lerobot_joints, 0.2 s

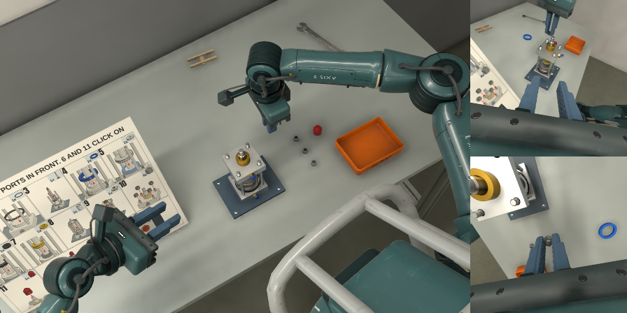R joints 101 23 -97 75 -79 90 -35, 538 -103 143, 0 0 -100, 100 -5 0, 12. L joints 87 81 -80 121 -49 44 -44, 422 180 223, 30 -83 -47, -94 -34 0, 28. Torso joints 336. Base. Camera 43 138 1019, 46 -14 -88, -47 -88 -11
{"right_j1.pos": 101.3, "right_j2.pos": 22.5, "right_j3.pos": -97.0, "right_j4.pos": 75.5, "right_j5.pos": -79.2, "right_j6.pos": 89.9, "right_j7.pos": -34.9, "right_grip.pos": 11, "left_j1.pos": 86.8, "left_j2.pos": 80.6, "left_j3.pos": -80.4, "left_j4.pos": 121.2, "left_j5.pos": -48.8, "left_j6.pos": 44.2, "left_j7.pos": -44.3, "left_grip.pos": 26, "t1.pos": 336.0, "forward.pos": 0.0, "left.pos": 0.0, "turn_left.pos": 0.0}

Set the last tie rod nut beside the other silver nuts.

{"right_j1.pos": 98.9, "right_j2.pos": 24.4, "right_j3.pos": -99.3, "right_j4.pos": 72.7, "right_j5.pos": -80.6, "right_j6.pos": 86.8, "right_j7.pos": -13.3, "right_grip.pos": 0, "left_j1.pos": 86.8, "left_j2.pos": 80.6, "left_j3.pos": -80.4, "left_j4.pos": 121.1, "left_j5.pos": -48.8, "left_j6.pos": 44.3, "left_j7.pos": -44.4, "left_grip.pos": 26, "t1.pos": 336.0, "forward.pos": 0.0, "left.pos": 0.1, "turn_left.pos": 0.0}
